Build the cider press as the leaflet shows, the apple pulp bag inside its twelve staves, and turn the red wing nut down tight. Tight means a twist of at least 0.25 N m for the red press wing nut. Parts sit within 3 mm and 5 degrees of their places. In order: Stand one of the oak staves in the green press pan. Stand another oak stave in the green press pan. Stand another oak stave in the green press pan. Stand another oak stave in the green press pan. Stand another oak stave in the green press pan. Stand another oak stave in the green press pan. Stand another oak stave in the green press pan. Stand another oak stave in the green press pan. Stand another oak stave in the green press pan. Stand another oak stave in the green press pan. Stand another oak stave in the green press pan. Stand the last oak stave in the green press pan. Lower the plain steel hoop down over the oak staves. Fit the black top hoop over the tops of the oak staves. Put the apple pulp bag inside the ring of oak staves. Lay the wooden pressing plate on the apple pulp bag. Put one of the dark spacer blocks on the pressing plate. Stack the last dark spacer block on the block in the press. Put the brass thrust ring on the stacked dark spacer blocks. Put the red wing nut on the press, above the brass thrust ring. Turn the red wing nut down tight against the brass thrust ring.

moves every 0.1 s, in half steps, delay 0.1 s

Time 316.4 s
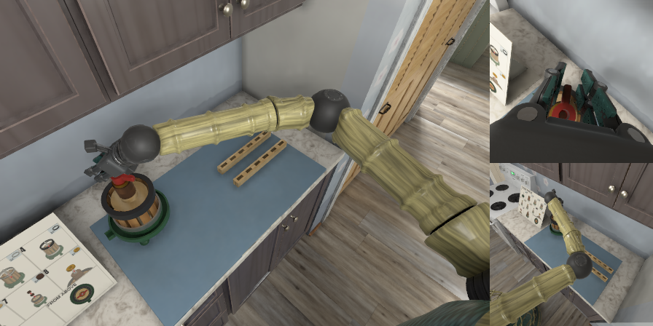C552 R400657366426565518524500597030e557627395

hold
R500500500500500500500
Re502508501
hold
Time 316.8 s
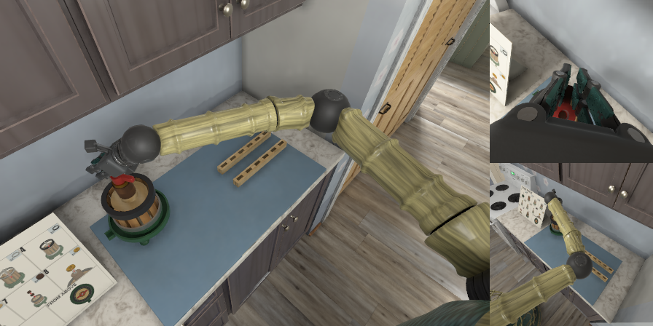C552 R400657366426564518524500597014e557627395

hold
hold
R502500501500504500500
R503500502500508500500
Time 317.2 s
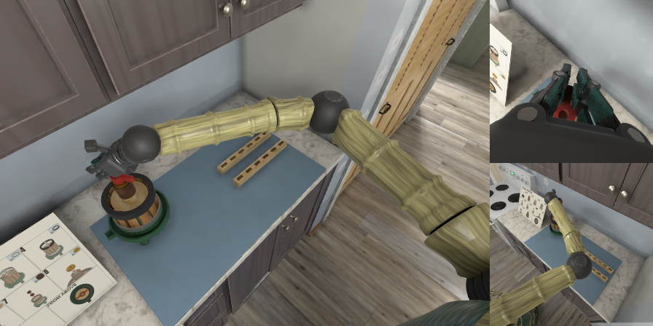C552 R400657367426564518524500597014e557628395

R504500505500514500500
R505500508500522500500
R506498509500528500500
R506498509503530499500
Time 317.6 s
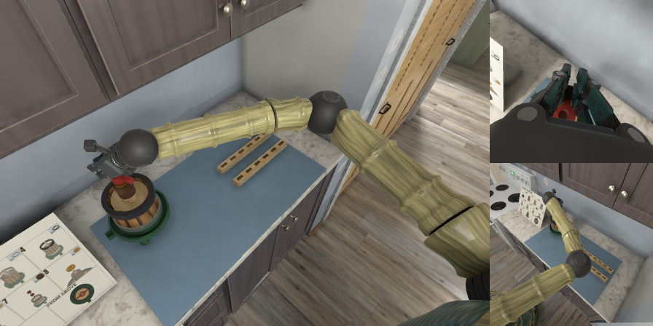C552 R400657368428564527536501593014e555628394

R506498509503530499500
R508498510500530500500
R508498510500532500500
R509498508501532498500
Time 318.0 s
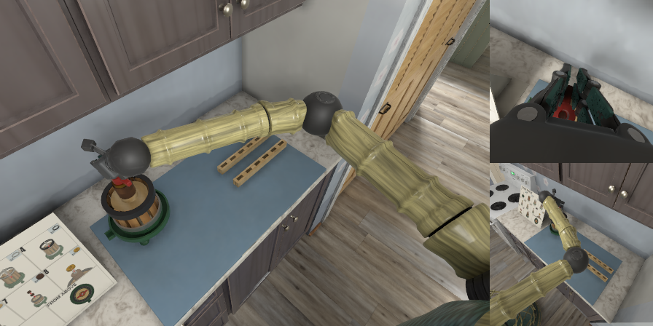C552 R401657370435564540553501585014e551626391

R509498508501530498500e472502485
R510498506502528501500e477502488
R508496505502524501500
R507496504501520498500
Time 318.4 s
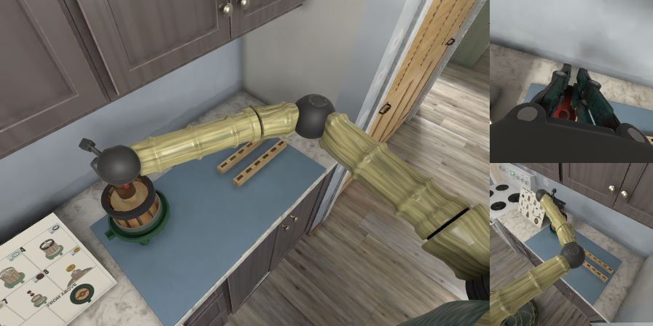C552 R403657372446564555572501570014e546626388

R508496503501514498500
R506496502501510498500
hold
hold
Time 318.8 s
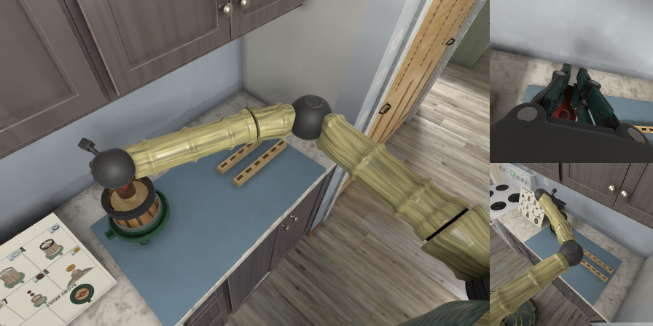C552 R403657373451564558577501564014e543625386

R503496499501502498531
hold
R503498499
hold
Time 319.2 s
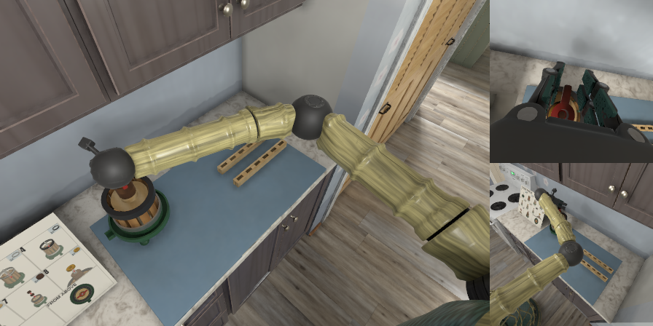C552 R404657373451564559577500564044e543625386

R499498497
R505490492
R515482484
R529470473
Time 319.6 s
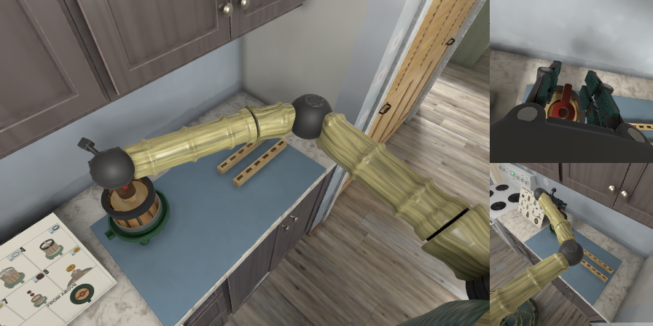C552 R404656372452565559577500563045e543624386

R541464469
R558472475
R575482490
R588492503e564500538
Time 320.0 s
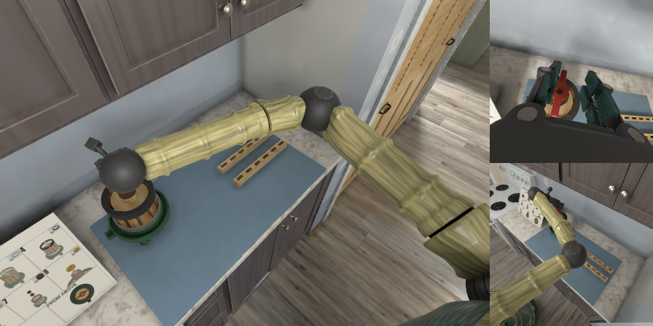C552 R415649366451564559577500564045e548621389

R593498509e570508542
R595502511498502499500
R591500510
R581504506
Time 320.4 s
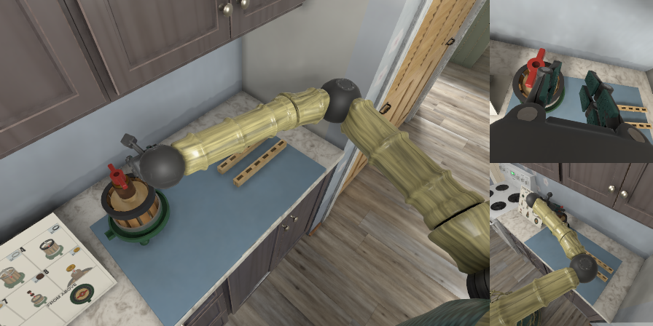C552 R433648368451564559577500563045e563621398

R566500508
R543500506
R525500502
R512500500
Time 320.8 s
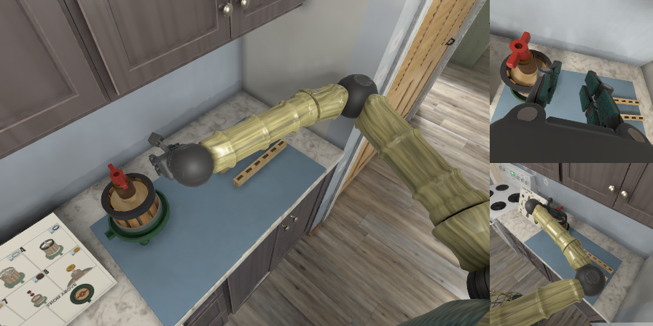C552 R448649369452564559577500563045e575621403

hold
hold
hold
hold
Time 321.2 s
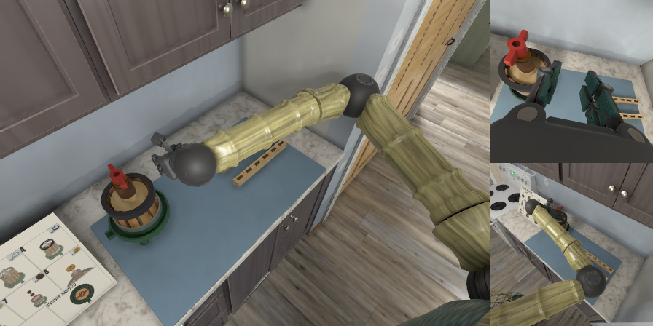C552 R449649370452565559578500563045e576621403

hold
hold
hold
hold
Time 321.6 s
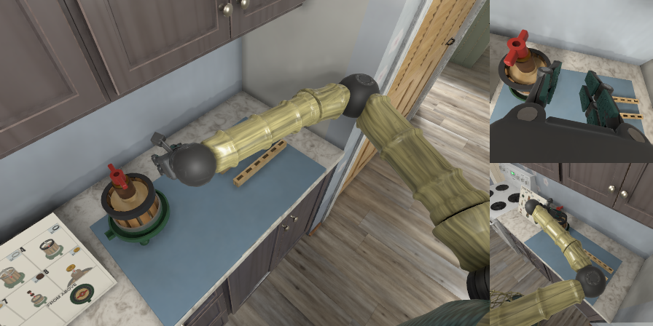C552 R449649370452565559578500563045e576621403

hold
hold
hold
hold
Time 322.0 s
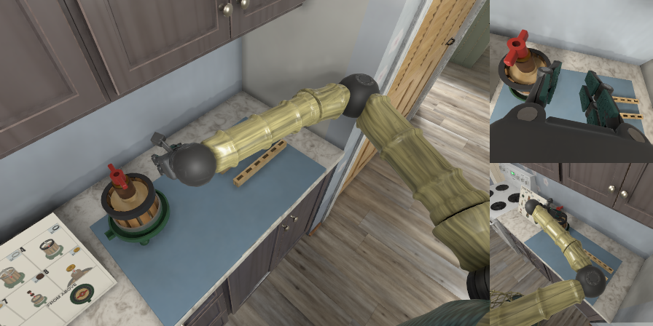C552 R449649370452565559578500563045e576621403

done
